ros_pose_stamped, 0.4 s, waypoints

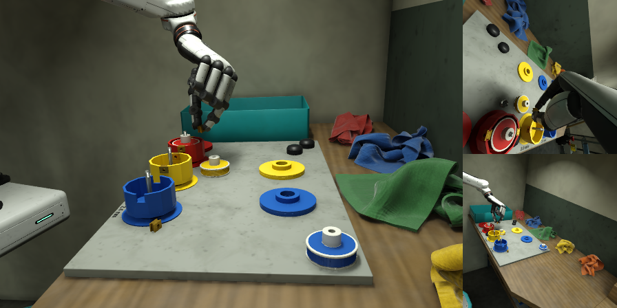R 519 292 924, -9 -45 -89, 98 -18 -1, 0, tips 22 52 176, 23 80 178, 9 63 92, -14 59 82, -31 59 74. Base. Camera 898 -397 1095, -40 87 -30, 92 40 -5
pose: {position: {x: 0.5189, y: 0.2915, z: 0.9238}, orientation: {x: 0.745, y: 0.623, z: -0.185, w: 0.150}}
gripper: {position: 0.0000}
thumb: {thumb_x: 0.0217, thumb_y: 0.0525, thumb_z: 0.1761}
index: {index_x: 0.0228, index_y: 0.0798, index_z: 0.1779}
middle: {middle_x: 0.0093, middle_y: 0.0631, middle_z: 0.0918}
ring: {ring_x: -0.0144, ring_y: 0.0592, ring_z: 0.0821}
little: {little_x: -0.0307, little_y: 0.0585, little_z: 0.0740}
base: {forward: 0.0000, left: 0.0000, turn_left: 0.000}

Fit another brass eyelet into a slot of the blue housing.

pose: {position: {x: 0.5285, y: 0.1822, z: 0.9395}, orientation: {x: 0.880, y: 0.428, z: -0.187, w: 0.081}}
thumb: {thumb_x: 0.0218, thumb_y: 0.0571, thumb_z: 0.1749}
index: {index_x: 0.0231, index_y: 0.0756, index_z: 0.1766}
middle: {middle_x: 0.0093, middle_y: 0.0630, middle_z: 0.0914}
ring: {ring_x: -0.0147, ring_y: 0.0595, ring_z: 0.0821}
little: {little_x: -0.0301, little_y: 0.0585, little_z: 0.0738}
base: {forward: 0.0000, left: 0.0001, turn_left: 0.000}
